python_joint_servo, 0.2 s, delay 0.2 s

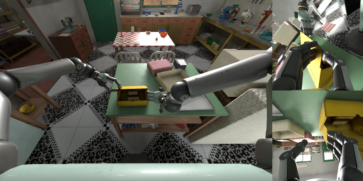R joints 110 36 -128 135 -50 -57 76, 534 -132 167, 77 13 -63, -18 98 -1, 56, tips 0 -38 145, 23 36 147, 0 36 146, -23 36 146. L joints 92 46 -108 80 -40 65 82, 546 118 211, -31 -85 -42, -57 52 -64, 3, tips 0 11 145, 23 -9 146, 0 -9 146, -23 -10 147. Torso joints 716. Base. Head 0 49. Camera 134 -3 660, 66 0 -75, 0 -100 0
right.servo_j([1.917, 0.623, -2.238, 2.363, -0.869, -0.993, 1.329])
right.gripper.move(0.056)
right.move_thumb(0.000, -0.038, 0.145)
right.move_index(0.023, 0.036, 0.147)
right.move_middle(0.000, 0.036, 0.146)
right.move_ring(-0.023, 0.036, 0.146)
left.servo_j([1.601, 0.800, -1.881, 1.401, -0.704, 1.132, 1.433])
left.gripper.move(0.003)
left.move_thumb(0.000, 0.011, 0.145)
left.move_index(0.023, -0.009, 0.146)
left.move_middle(0.000, -0.009, 0.146)
left.move_ring(-0.023, -0.010, 0.147)
torso.move(0.716)
base.move(0.000, 0.000, 0.000)
head.move(-0.002, 0.850)

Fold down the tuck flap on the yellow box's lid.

right.servo_j([1.982, 0.691, -2.145, 2.345, -1.003, -0.724, 1.065])
right.gripper.move(0.085)
right.move_thumb(0.000, -0.053, 0.145)
right.move_index(0.023, 0.051, 0.147)
right.move_middle(0.000, 0.051, 0.147)
right.move_ring(-0.023, 0.051, 0.147)
left.servo_j([1.611, 0.929, -1.877, 1.630, -0.606, 0.857, 1.296])
left.gripper.move(0.000)
left.move_thumb(0.000, -0.001, 0.140)
left.move_index(0.023, -0.003, 0.144)
left.move_middle(0.000, -0.004, 0.144)
left.move_ring(-0.023, -0.002, 0.144)
head.move(0.000, 0.849)
